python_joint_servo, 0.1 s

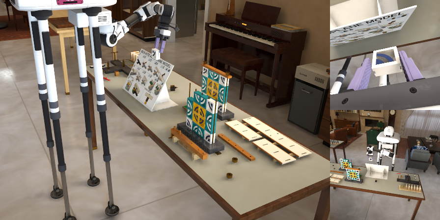R joints -22 110 70 121 51 93 -105, 460 -260 347, -21 1 -98, 0 -100 -1, 53. Torso joints 682. Base. Camera -475 -1991 883, 45 79 -43, 87 -49 2
arm.servo_j([-0.376, 1.911, 1.228, 2.112, 0.893, 1.622, -1.837])
arm.gripper.move(0.053)
torso.move(0.682)
base.move(0.000, 0.000, 0.000)

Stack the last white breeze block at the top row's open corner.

arm.servo_j([-0.374, 1.912, 1.230, 2.110, 0.892, 1.623, -1.837])
arm.gripper.move(0.043)
base.move(0.000, -0.004, 0.000)
